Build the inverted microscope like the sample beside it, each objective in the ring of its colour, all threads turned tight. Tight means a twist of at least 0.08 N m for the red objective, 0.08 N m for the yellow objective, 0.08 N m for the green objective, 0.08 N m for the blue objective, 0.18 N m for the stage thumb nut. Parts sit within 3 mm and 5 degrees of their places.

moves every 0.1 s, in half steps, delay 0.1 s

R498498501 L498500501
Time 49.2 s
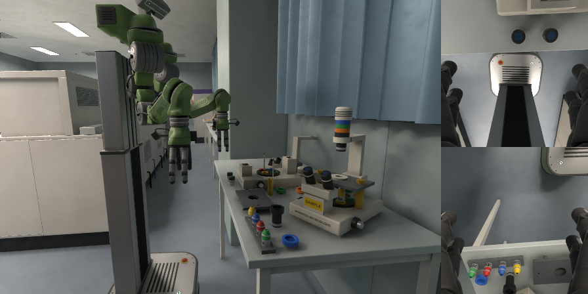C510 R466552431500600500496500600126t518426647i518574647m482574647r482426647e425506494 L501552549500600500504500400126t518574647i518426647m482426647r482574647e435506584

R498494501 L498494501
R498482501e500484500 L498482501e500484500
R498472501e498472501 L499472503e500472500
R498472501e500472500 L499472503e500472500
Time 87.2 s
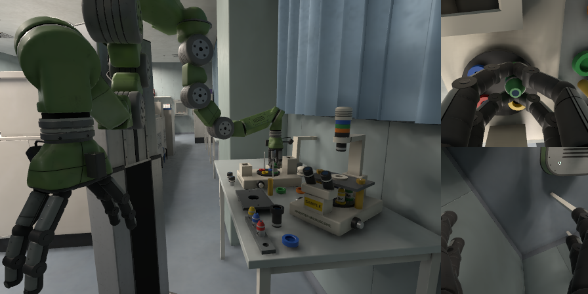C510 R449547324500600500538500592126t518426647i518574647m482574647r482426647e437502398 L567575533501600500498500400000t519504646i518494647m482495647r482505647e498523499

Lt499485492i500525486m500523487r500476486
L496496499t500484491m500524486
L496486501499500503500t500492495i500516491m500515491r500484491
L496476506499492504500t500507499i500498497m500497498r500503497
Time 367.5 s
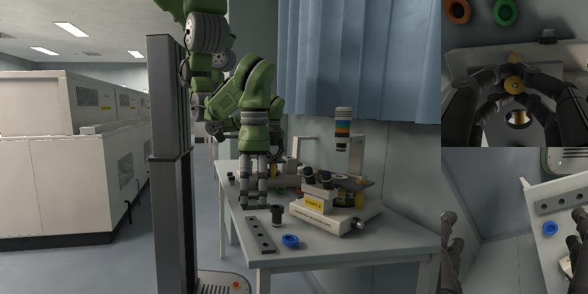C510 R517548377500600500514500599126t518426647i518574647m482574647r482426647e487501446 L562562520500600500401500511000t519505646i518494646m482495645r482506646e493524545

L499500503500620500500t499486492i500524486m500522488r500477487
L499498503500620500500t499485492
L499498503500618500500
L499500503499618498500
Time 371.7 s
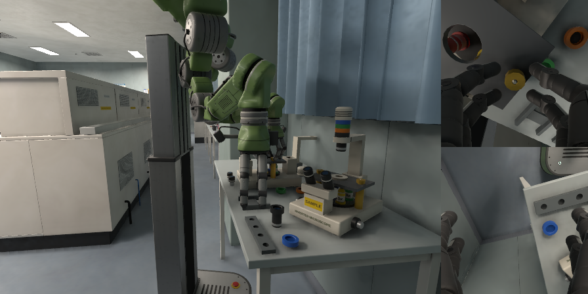C510 R517547377500600500514500599126t518426647i518574647m482574647r482426647e487501446 L561560520500600500570500428031t519524647i518476647m482476647r482523647e490511546

L500500500501384502500
L500500500501382502500
L500498500500382500500
L501500502500384500500
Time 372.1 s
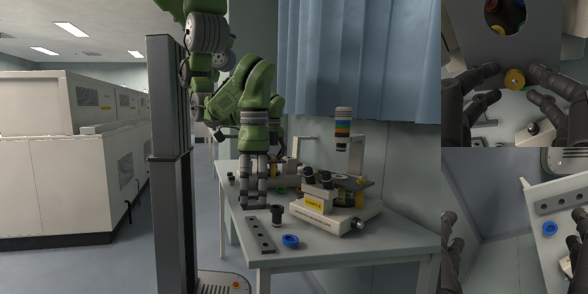C510 R517547377500600500514500599126t518426647i518574647m482574647r482426647e487501446 L561560520500600500600500495031t519524647i518476647m482476647r482524647e491514546

L501500502500384500500
L501500502500384500500
L500500500500384500500
L501500502498384501500
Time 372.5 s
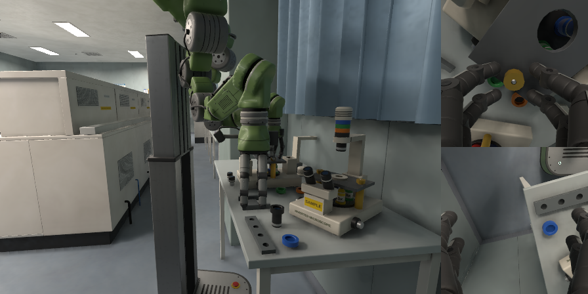C510 R517547377500600500514500599126t518426647i518574647m482574647r482426647e487501446 L562560520500600500562500578031t519524647i518476647m482476647r482524647e492518545

L501498502498384501500
L501498504501384502500
L503500503501382502500e506506498
L504500507500390500500
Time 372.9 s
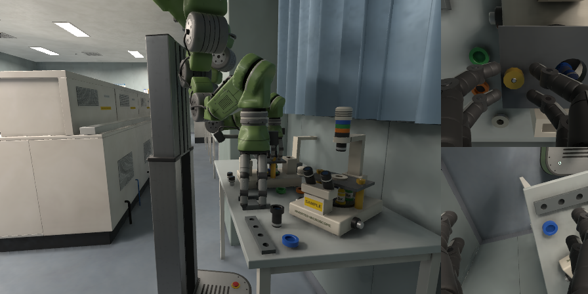C510 R517547377500600500514500599126t518426647i518574647m482574647r482426647e487501446 L562560520500600500493500600031t519524647i518476647m482476647r482524647e493521545

L507500508500430500500
L511500509
L511506509500496500500
L511510509
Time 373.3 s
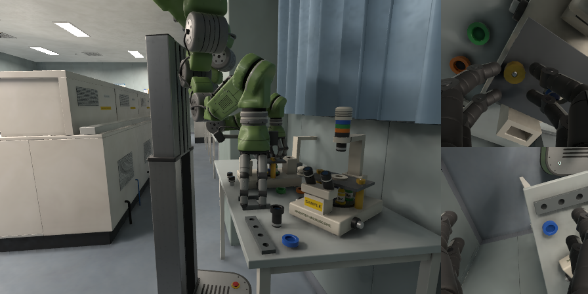C510 R517547377500600500514500599126t518426647i518574647m482574647r482426647e487501446 L564560522500600500444500583031t519524647i518476647m482476647r482524647e495522544

hold
hold
hold
L495500504500476500500t500497500i500503500m500503500r500497500
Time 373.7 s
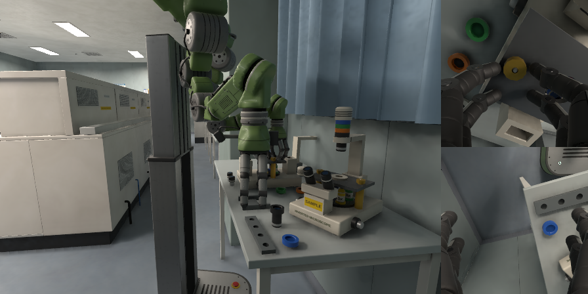C510 R517547377500600500514500599126t518426647i518574647m482574647r482426647e487501446 L565562523500600500443500582031t519524647i518476647m482476647r482524647e495523544

L494500506500456500500t500495500i500505500m500505500r500494500
L496500506500466500500
Lt500495500i500505500m500505500r500494500
L499500503500498500500t500495500i500505500m500505500r500494500
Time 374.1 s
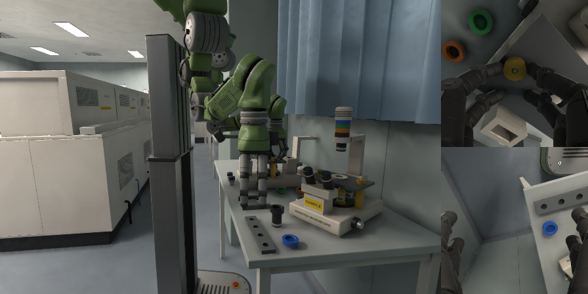C510 R517547377500600500514500599126t518426647i518574647m482574647r482426647e487501446 L565562524500600500427500569023t519519647i518480647m482481647r482518647e495523544

Lt499500500i500500499m500505500r500494500
Lm500505500r500494500
Lm500505500r500494500
Lm500505500r500494500
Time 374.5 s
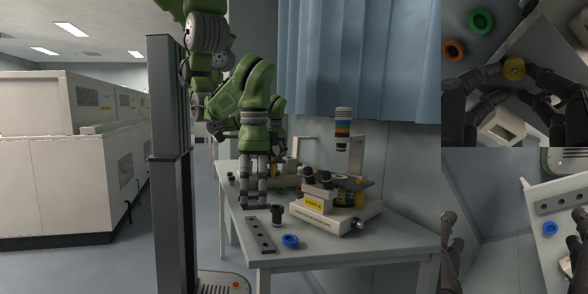C510 R517547377500600500514500599126t518426647i518574647m482574647r482426647e487501446 L565562524500600500427500569023t518519647i518480646m482486647r482512647e495523544

Li500499501m500505500r500494500
Lm500505500r500495500
Lm500505500
Lt501491497i500512496m500511495r500488494
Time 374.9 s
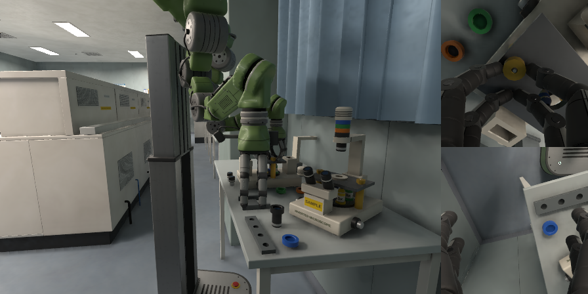C510 R517547377500600500514500599126t518426647i518574647m482574647r482426647e487501446 L565562524500600500427500569025t518519647i518479647m482492647r482506647e495523544

Lt501473487i500537481m500534477r500465475
Lt500460474i500552460m500548454r500451451
L500498500t500458469i500555452m500551446r500449443
Li500554453r500449445
Lm500550448
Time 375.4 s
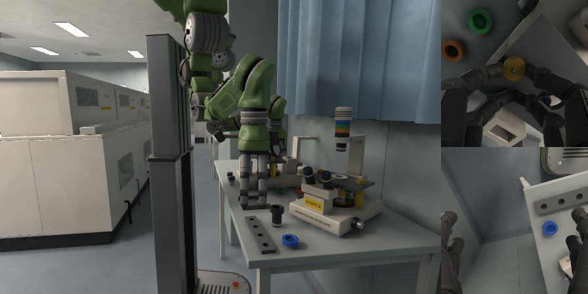C510 R517547377500600500514500599126t518426647i518574647m482574647r482426647e487501446 L565562524500600500427500569017t518516646i518483646m482495645r482503645e494523544

L499496498500502500500
L501496497500516500500t499460471
L503496495500530500500
L503496495500538500500
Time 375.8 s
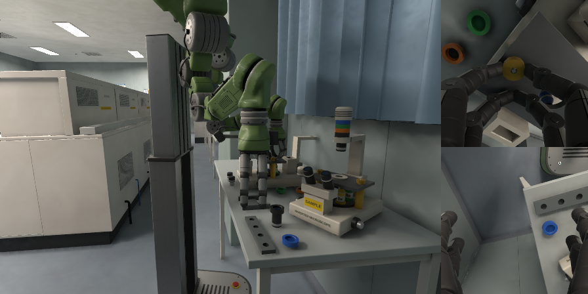C510 R517547377500600500514500599126t518426647i518574647m482574647r482426647e487501446 L565562524500600500433500574017t518515645i518482646m482495645r482503645e495523544

L504496494498540501500
L503496495498540501500
L503496495500540500500
L502496493500540500500
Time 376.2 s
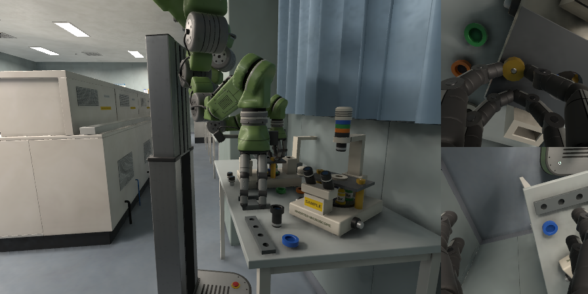C510 R517547377500600500514500599126t518426647i518574647m482574647r482426647e487501446 L566562523500600500457500590017t517515645i518482646m482495645r482503645e495522544

L502496493500538500500
L500496494500538500500
L500496494500540500500
L500496494498540501500
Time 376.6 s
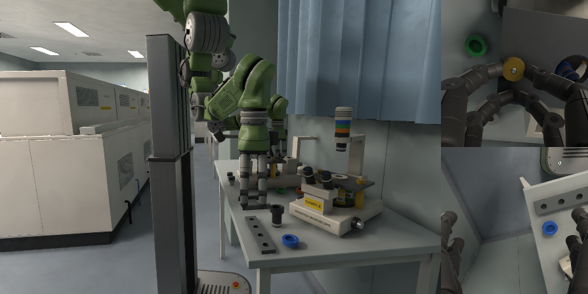C510 R517547377500600500514500599126t518426647i518574647m482574647r482426647e487501446 L566562521500600500484500599017t517515645i518482646m482495645r482503645e496522544

L500496494498538501500
L498496494500538500500
L497496492500540500500
L497496492500540500500
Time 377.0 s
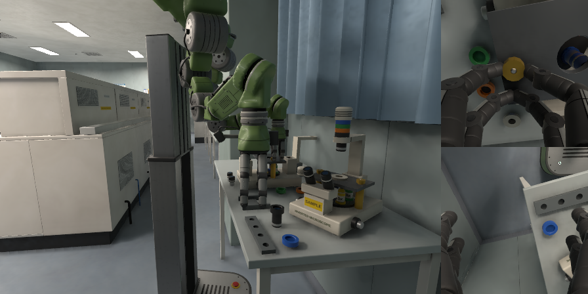C510 R517547377500600500514500599126t518426647i518574647m482574647r482426647e487501446 L566562520500600500509500600017t517515645i518482646m482495645r482503645e496521544

L496496495500538500500
L496496495500538500500
L496496493500540500500
L494496494500540500500
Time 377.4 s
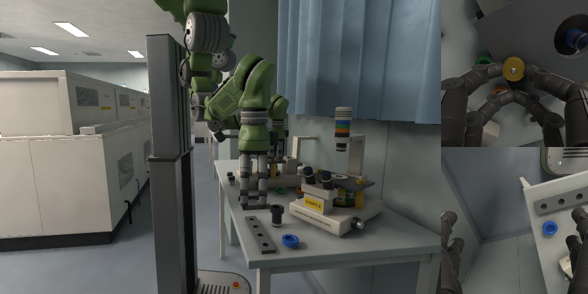C510 R517547377500600500514500599126t518426647i518574647m482574647r482426647e487501446 L566562519500600499541500591017t517515645i518482646m482495645r482503645e496520544

L494496496500540500500
L494496496500540500500
L492496496500540500500
L492496496500540500500
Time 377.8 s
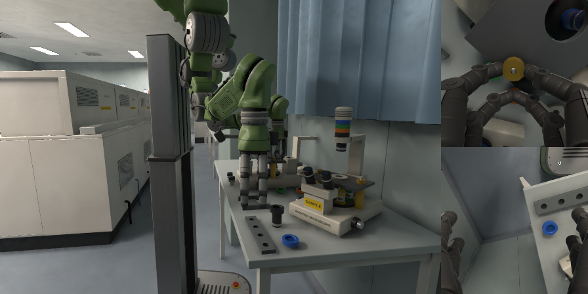C510 R517547377500600500514500599126t518426647i518574647m482574647r482426647e487501446 L565562517500600499565500576017t517515645i518482646m482495645r482503645e495519544

L492496496502540499500
L492496496502540499500
L491496499500540500500
L491496499501540502500
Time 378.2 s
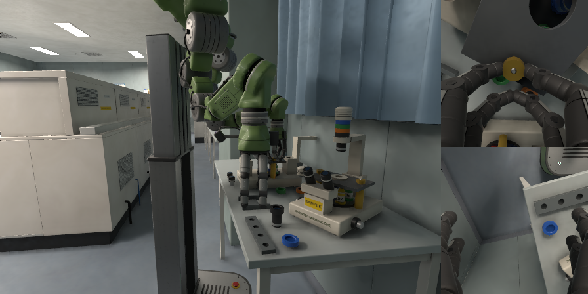C510 R517547377500600500514500599126t518426647i518574647m482574647r482426647e487501446 L564562517501600500582500557017t518515645i518482646m482495645r482503645e495518545

L491496499500540500500
L491496499500540500500
L490496501502540499500
L490496501502540499500
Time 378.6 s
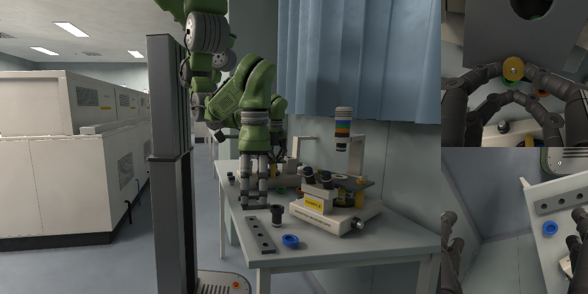C510 R517548377500600500514500599126t518426647i518574647m482574647r482426647e487501446 L563562516500600499595500532017t518515645i518482646m482495645r482503645e494517545

L490496501500540500500
L491496503500542500500
L491496503500540500500
L499498503500488500500
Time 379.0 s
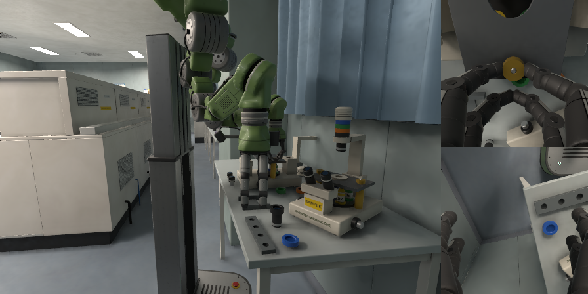C510 R517548377500600500514500599126t518426647i518574647m482574647r482426647e487501446 L562562516500600499600500500017t519515645i518482646m482495645r482503645e493516546

hold
hold
hold
hold
L492496503502516499500
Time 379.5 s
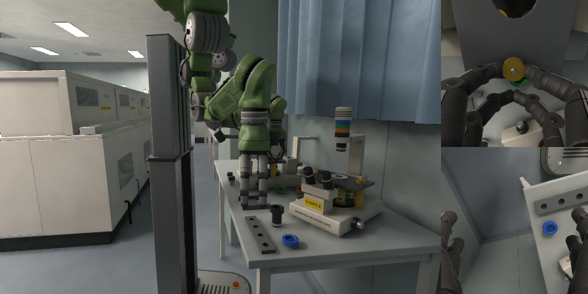C510 R517548377500600500514500599126t518426647i518574647m482574647r482426647e487501446 L562562516500600499600500509017t518515645i518482646m482495645r482503645e493516546

L490496501504530499500
L489496504502536499500
L489494504500536500500
L496498501500500500500
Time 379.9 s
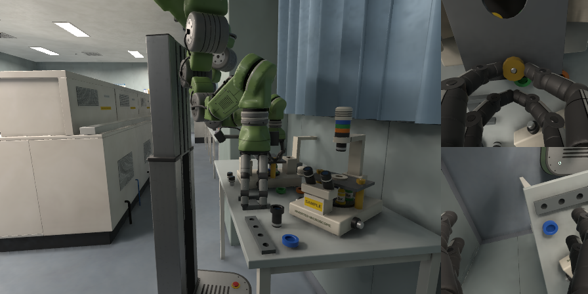C510 R517548377500600500514500599126t518426647i518574647m482574647r482426647e487501446 L561562516500600500600500493017t519516645i518482646m482495645r482503645e492515546

hold
hold
hold
hold
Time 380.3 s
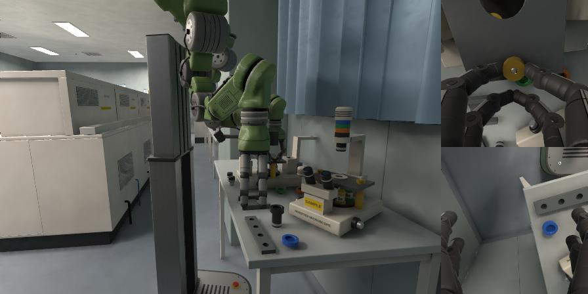C510 R517547377500600500514500599126t518426647i518574647m482574647r482426647e487501446 L562562516500600500600500493017t518515645i518482646m482495645r482503645e492516546

Lt500461473i500553456m500549452r500451449
Lt500479490i500531484m500529481r500470480
L497496503t499500500i500501500m500501500r500499500
Lt499501500i500499500m500499500r500501500
Lt500501500i500499500m500499500r500501500
Lt500501499i500499499m500499499r500501499
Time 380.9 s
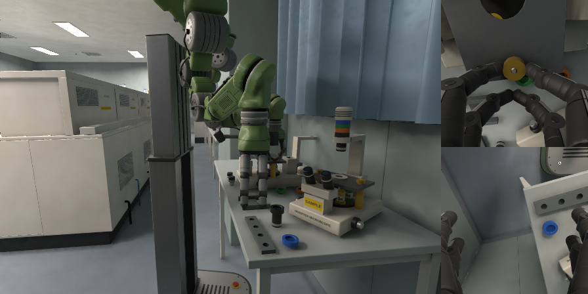C510 R517548377500600500514500599126t518426647i518574647m482574647r482426647e487501446 L561562516500600500600500493020t518518646i518481646m482493646r482505646e492515546

L498496501t500502499i500498499m500498499r500502499
L498482501t500509500i500491500m500487500r500513500
L502466499499498498500t500517501i500485501m500479501r500524501
L524456496499488490500t500519501i500482501m500475501r500527501
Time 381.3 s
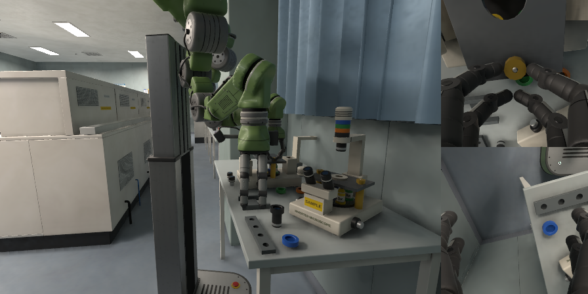C510 R517547377500600500514500599126t518426647i518574647m482574647r482426647e487501446 L561560516500600500600500493029t518522645i518478646m482489645r482509646e493515546

L550460492498474482500t500518501i500481501m500477501r500525501
L578486489494454477500t500515500i500484500m500481500r500520500
L600518490489440474500t500508500i500491500
L608542494483428474500t500502500i500497500
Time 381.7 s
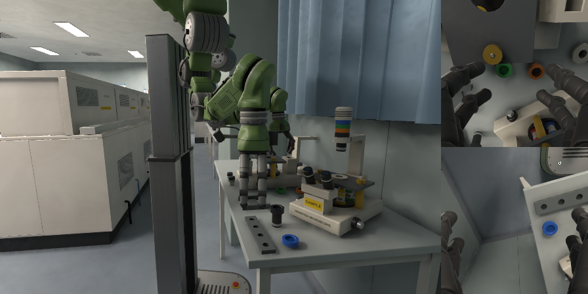C510 R517547377500600500514500599126t518426647i518574647m482574647r482426647e487501446 L571553514511599499599489512073t518545647i518456647m482461647r482539647e497516544

L604554497479420475500t500498500i500501500m500497500
L595568500476418478500
L588578505473418482500
L589578507471420489500
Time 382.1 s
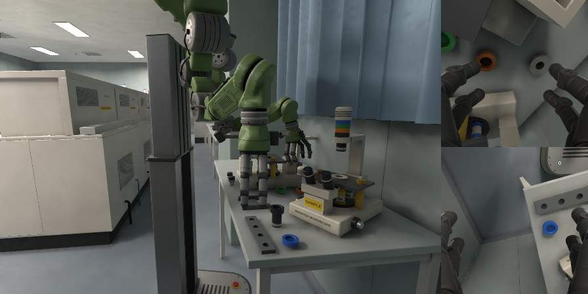C510 R517548377500600500514500599126t518426647i518574647m482574647r482426647e487501446 L594564513528596498575480563077t518547647i518453647m482454647r482546647e506523540

L590572506471426495500
L592564505475438502500
L588556505481450506500
L564544502487468506500
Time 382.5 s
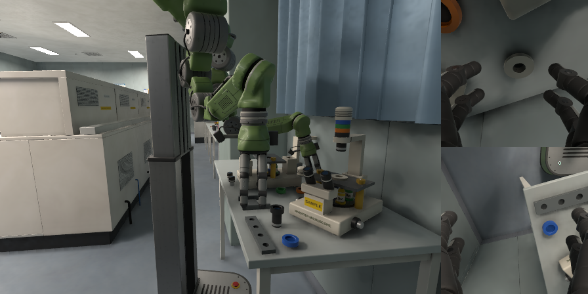C510 R517547377500600500514500599126t518426647i518574647m482574647r482426647e487501446 L613580514533594496531493595076t518546647i518454647m482454647r482546647e518524537

L534534501494484506500
L511520501497494503500
hold
hold
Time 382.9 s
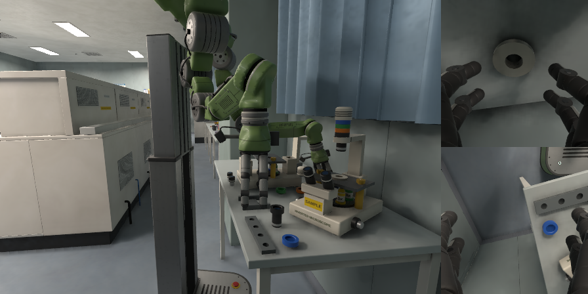C510 R517548377500600500514500599126t518426647i518574647m482574647r482426647e487501446 L623587514529596495516500599076t518546647i518454647m482454647r482546647e529522535

hold
Re501508497 L500510500e504514499
L504520499500498500500
L504524499
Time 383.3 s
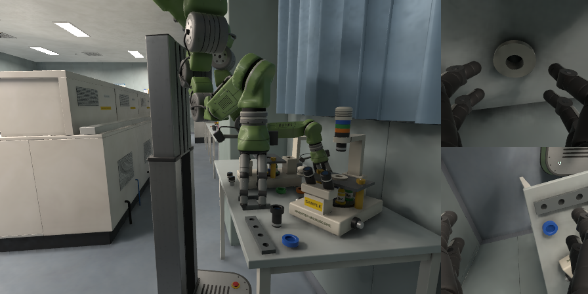C510 R517547377500600500514500599126t518426647i518574647m482574647r482426647e487501446 L623588514530595495516500599076t518546647i518454647m482454647r482546647e529523535

L506518498
L500514500
hold
hold
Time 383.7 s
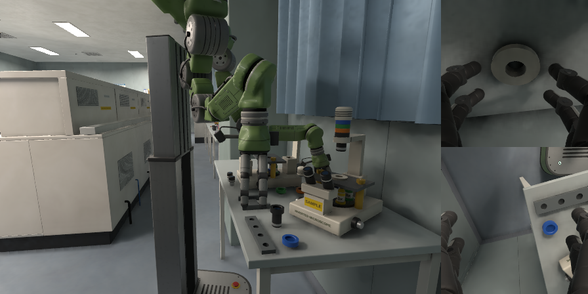C510 R517548377500600500514500599126t518426647i518574647m482574647r482426647e487502446 L624593514529595496515500599076t518546647i518454647m482454647r482546647e531523535

hold
Lt500497500i500502500m500503500r500498500
Lt500495500i500504500m500505500r500495500
Lt500495500i500504500m500505500
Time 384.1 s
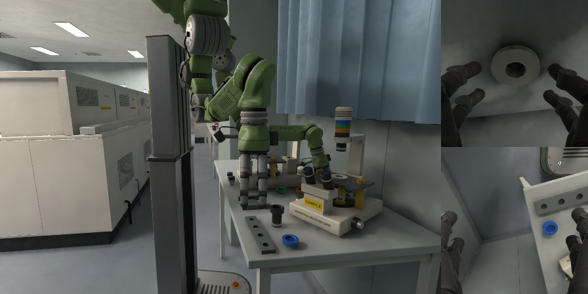C510 R517547377500600500514500599126t518426647i518574647m482574647r482426647e487502446 L624593514529595495515500599076t518546647i518454647m482455647r482546647e531523535

Lt500495500i500505500m500505500r500495500
Lt500495500i500505500m500505500r500495500
Lt500495500i500505500m500505500r500495500
Lt500495500i500505500m500505500r500495500
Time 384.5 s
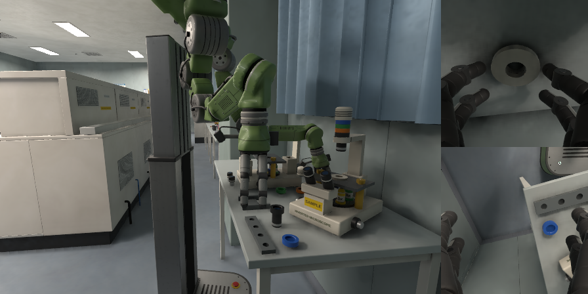C510 R517548377500600500514500599126t518426647i518574647m482574647r482426647e487502446 L624593514529595495515500599064t518539647i518459647m482461647r482540647e531523535

Lt500495500i500505500m500505500r500495500
Lt500495500i500505500m500505500r500495500
Lt500495500i500505500m500505500r500495500
Lt500495500i500505500m500505500r500495500
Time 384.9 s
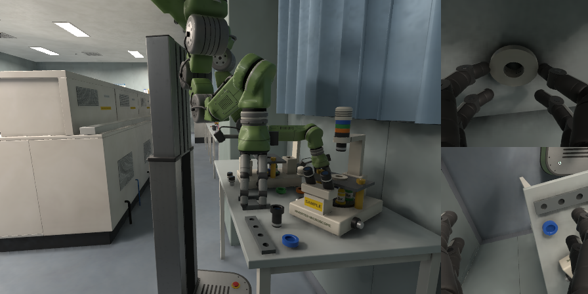C510 R517548377500600500514500599126t518426647i518574647m482574647r482426647e487502446 L624593514529595495515500599051t518533647i518465647m482467647r482533647e531523535

Lt500500499i500500499m500505500r500495500
Lt500501500m500505500r500494500
Lm500505500r500494500
Lm500505500r500494500
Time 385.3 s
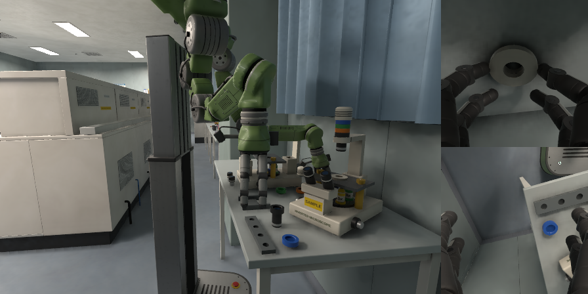C510 R517548377500600500514500599126t518426647i518574647m482574647r482426647e487502446 L624593514529595495515500599052t518533647i518465647m482472647r482528647e531523535

Lm500505500r500494500
Lm500505500r500494500
Lm500505500r500494500
Lm500505500r500494500
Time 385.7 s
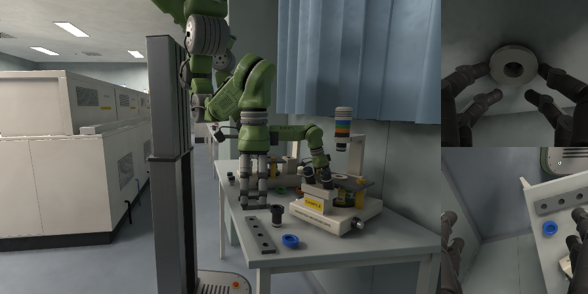C510 R517548377500600500514500599126t518426647i518574647m482574647r482426647e487502446 L624593514529595495515500599052t518533647i518465646m482479647r482520647e531523535

Lm500505500r500494500
Lm500505500r500494500
Lm500505500r500494500
Lm500505500r500494500
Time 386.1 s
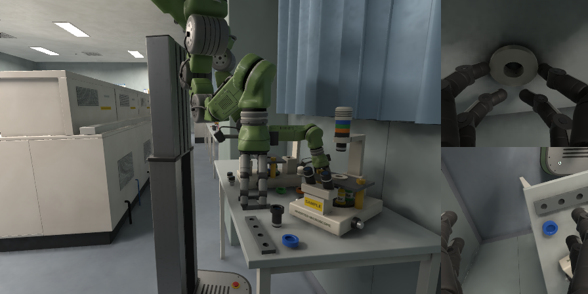C510 R517548377500600500514500599126t518426647i518574647m482574647r482426647e487502446 L624593514529595495515500599052t518533647i518465646m482484647r482514647e531523535

Lm500505500r500494500
Lm500505500r500494500
Lm500505500
Lm500505500
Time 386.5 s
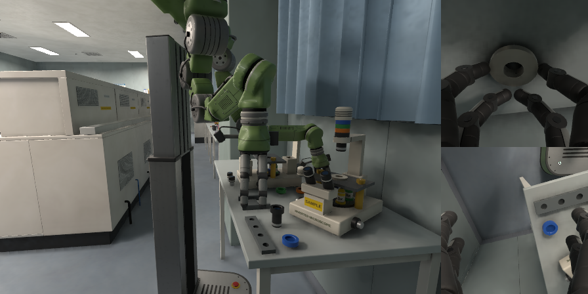C510 R517548377500600500514500599126t518426647i518574647m482574647r482426647e487502446 L624593514529595495515500599052t518533647i518465646m482490647r482507647e531523535

Lt500499499r500498499
Lt500491498i500512499m500511495r500487494
Lt500483496i500523495m500521488r500477487
Lt500478493i500531490m500527482r500471481
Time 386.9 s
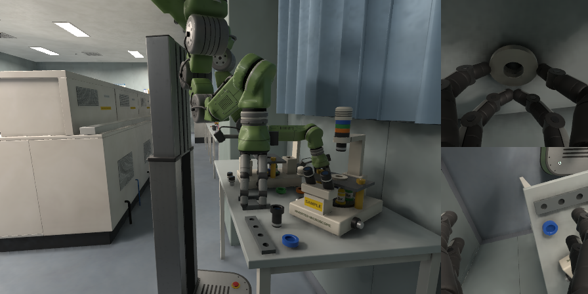C510 R517548377500600500514500599126t518426647i518574647m482574647r482426647e487502446 L624593514529595495515500599049t518531646i518467646m482493647r482504647e531523535

Li500530491
Lt500478493i500531490m500527483r500471482
Lm500527484
hold
L498494501
L494474502501498496500
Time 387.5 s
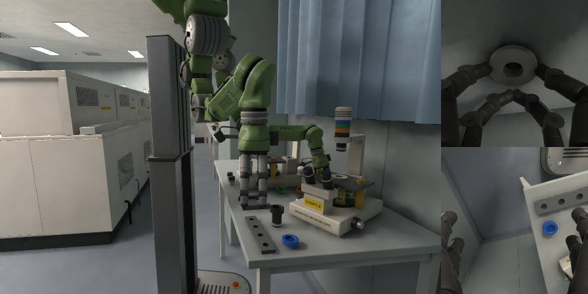C510 R517548377500600500514500599126t518426647i518574647m482574647r482426647e487502446 L624593514529595495515500599046t518530646i518467646m482494646r482503646e531523535

L484450503503494491500
L456430506506478487500
L425420508509460482500
L405416512509444482500
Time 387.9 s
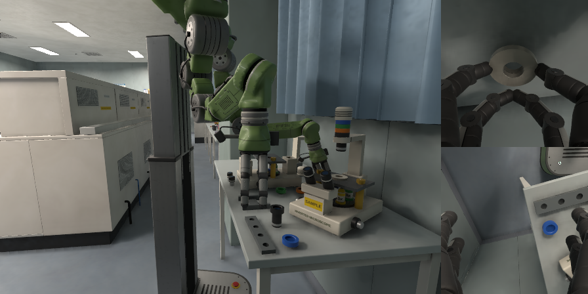C510 R517548377500600500514500599126t518426647i518574647m482574647r482426647e487502446 L622586514534594498512498599046t518530646i518467646m482494646r482503646e523525536

L400418516506434485500
L406416521500426487500
L410416527492422488500
L411426542482420489500
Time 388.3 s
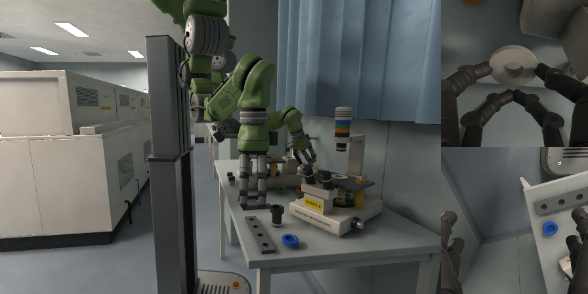C510 R517547377500600500514500599126t518426647i518574647m482574647r482426647e487502446 L600566518541589521463495593046t518530646i518467646m482494646r482503646e507526539

L405444557475420489500
L398466567475422495500
L395482572478424505500
L398492574484432516500
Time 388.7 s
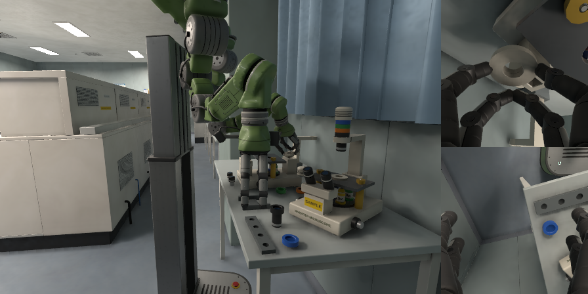C510 R517548377500600500514500599126t518426647i518574647m482574647r482426647e487502446 L580554529533590528420512559046t518530646i518467646m482494646r482503646e496525545

L409498568490444522500
L440514547497460522500
L470528525499476517500
L489524510501488510500
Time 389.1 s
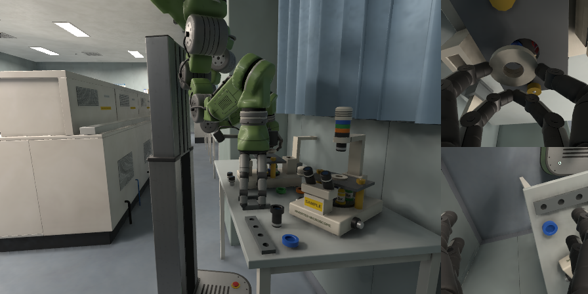C510 R517547377500600500514500599126t518426647i518574647m482574647r482426647e487502446 L562553541513595529403506524046t518530646i518467646m482494646r482503646e487521547

hold
hold
L499500503
hold
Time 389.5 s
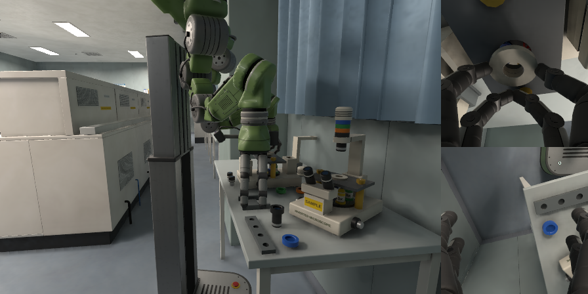C510 R517548377500600500514500599126t518426647i518574647m482574647r482426647e487502446 L560556543505595530401500516046t518530646i518467646m482494646r482503646e487521546

L497504499
L497508497
L497510499502500499500
L498512501
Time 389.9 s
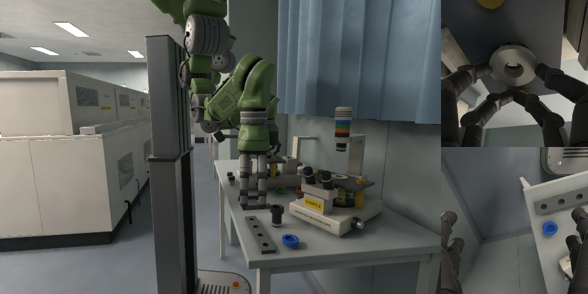C510 R517547377500600500514500599126t518426647i518574647m482574647r482426647e487502446 L560557542505595530401500516046t518530646i518467646m482494646r482503646e487521547

L500512500
L500512500
L498510501
L498510501
